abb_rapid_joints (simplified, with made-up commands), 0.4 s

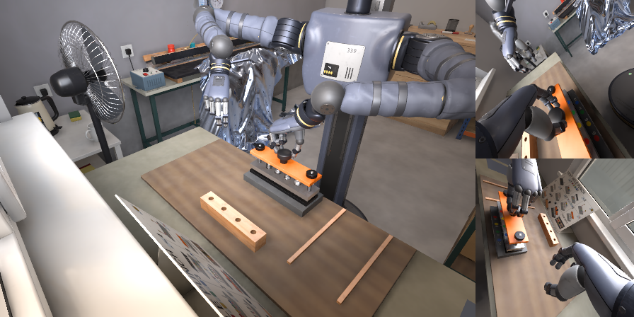R joints 122 75 -123 131 76 -50 31, 443 -237 181, 0 1 -100, 87 50 1, 36, tips 15 21 125, 24 72 125, 6 72 125, -10 40 66, -22 40 59. L joints 92 31 -95 101 112 -54 -38, 457 -7 152, 0 0 -100, 17 99 0, 30, tips 22 -26 124, 24 -69 125, 5 -72 125, -10 -43 56, -22 -42 51. Torso joints 645. Base. Camera 1083 281 596, -67 -48 -57, -58 81 -1
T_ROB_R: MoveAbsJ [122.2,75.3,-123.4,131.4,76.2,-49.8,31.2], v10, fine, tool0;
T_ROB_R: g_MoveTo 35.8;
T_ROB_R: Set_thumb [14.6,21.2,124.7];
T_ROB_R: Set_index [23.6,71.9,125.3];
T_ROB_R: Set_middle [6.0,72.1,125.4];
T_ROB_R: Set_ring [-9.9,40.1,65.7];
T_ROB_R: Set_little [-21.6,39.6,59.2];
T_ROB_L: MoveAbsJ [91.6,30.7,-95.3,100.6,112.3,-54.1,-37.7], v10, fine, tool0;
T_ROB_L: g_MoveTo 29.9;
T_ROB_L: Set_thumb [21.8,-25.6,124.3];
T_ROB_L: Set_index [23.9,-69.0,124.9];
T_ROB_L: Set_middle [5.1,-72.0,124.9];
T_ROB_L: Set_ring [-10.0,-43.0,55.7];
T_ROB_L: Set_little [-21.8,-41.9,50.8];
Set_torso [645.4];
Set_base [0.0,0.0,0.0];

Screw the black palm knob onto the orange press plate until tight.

T_ROB_R: MoveAbsJ [122.1,75.2,-123.5,131.0,76.5,-49.6,30.9], v10, fine, tool0;
T_ROB_R: g_MoveTo 36.0;
T_ROB_R: Set_thumb [14.8,21.3,124.7];
T_ROB_R: Set_index [23.5,71.9,125.3];
T_ROB_R: Set_middle [6.8,71.9,125.4];
T_ROB_R: Set_ring [-9.9,40.1,65.9];
T_ROB_R: Set_little [-21.4,39.6,59.3];
T_ROB_L: MoveAbsJ [87.9,25.4,-90.6,90.5,119.6,-67.9,-59.9], v150, fine, tool0;
T_ROB_L: g_MoveTo 12.4;
T_ROB_L: Set_thumb [11.1,-32.5,122.0];
T_ROB_L: Set_index [23.4,-65.9,124.3];
T_ROB_L: Set_middle [6.2,-66.2,123.3];
T_ROB_L: Set_ring [-10.1,-43.3,55.5];
T_ROB_L: Set_little [-21.2,-41.1,51.4];
Set_base [-0.1,0.0,0.0];
